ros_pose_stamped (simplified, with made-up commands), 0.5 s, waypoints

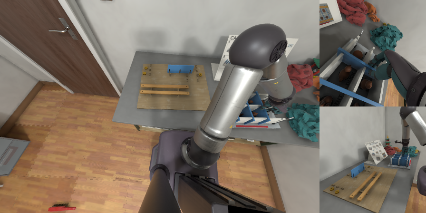R 360 -416 94, 4 0 -100, 13 -99 1, 3, tips 15 39 124, 24 57 125, 6 57 124, -10 43 56, -22 42 51. Base. Camera 4 161 671, 44 6 -90, 14 -99 0
pose: {position: {x: 0.3604, y: -0.4162, z: 0.0945}, orientation: {x: 0.998, y: 0.064, z: 0.022, w: 0.004}}
gripper: {position: 0.0029}
thumb: {thumb_x: 0.0150, thumb_y: 0.0390, thumb_z: 0.1240}
index: {index_x: 0.0238, index_y: 0.0569, index_z: 0.1247}
middle: {middle_x: 0.0062, middle_y: 0.0568, middle_z: 0.1245}
ring: {ring_x: -0.0098, ring_y: 0.0429, ring_z: 0.0561}
little: {little_x: -0.0220, little_y: 0.0417, little_z: 0.0511}
base: {forward: 0.0000, left: 0.0000, turn_left: 0.000}

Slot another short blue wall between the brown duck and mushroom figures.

pose: {position: {x: 0.3600, y: -0.4157, z: 0.0868}, orientation: {x: 0.998, y: 0.064, z: 0.023, w: 0.004}}
gripper: {position: 0.0043}
thumb: {thumb_x: 0.0151, thumb_y: 0.0369, thumb_z: 0.1240}
index: {index_x: 0.0238, index_y: 0.0590, index_z: 0.1247}
middle: {middle_x: 0.0063, middle_y: 0.0590, middle_z: 0.1244}
ring: {ring_x: -0.0100, ring_y: 0.0427, ring_z: 0.0560}
little: {little_x: -0.0215, little_y: 0.0413, little_z: 0.0510}
base: {forward: 0.0000, left: -0.0001, turn_left: 0.001}
